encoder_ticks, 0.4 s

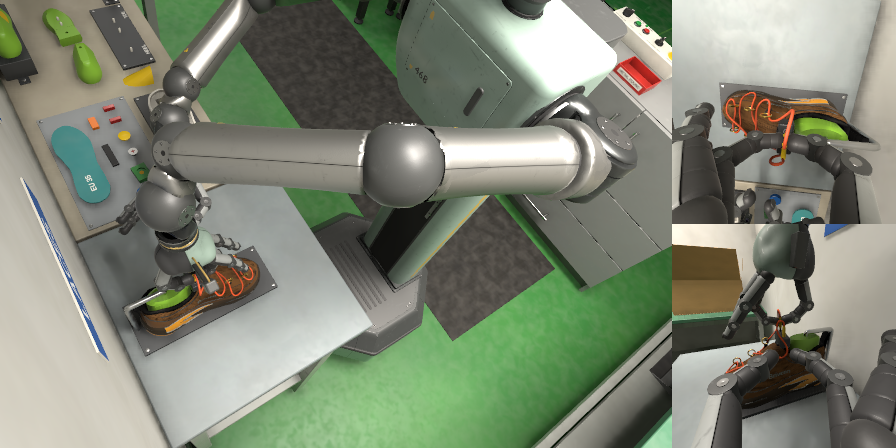R joints 35 50 -57 90 -17 35 132, 590 -90 972, 32 95 -6, 95 -31 8, 12, tips 0 -15 144, 23 102 129, 0 14 147, -23 102 129. L joints 106 -10 -133 56 -68 38 -25, 616 19 971, -6 13 -99, 100 1 -6, 0, tips 0 11 128, 23 -83 143, 0 -7 130, -23 -91 139. Torso joints 778. Base. Camera 713 324 1779, -41 -30 -86, -82 54 20
2442,2617,1397,3071,1859,2451,3545,12,0,-15,144,23,102,129,0,14,147,-23,102,129,3252,1929,534,2683,1276,2482,1768,0,0,11,128,23,-83,143,0,-7,130,-23,-91,139,778,0,0,2048

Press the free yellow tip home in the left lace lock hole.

2443,2616,1396,3068,1858,2451,3545,12,0,-16,144,23,102,129,0,14,147,-23,102,129,3235,1925,527,2672,1284,2477,1768,0,0,-6,116,23,-78,145,0,21,106,-23,-86,142,778,0,0,2048
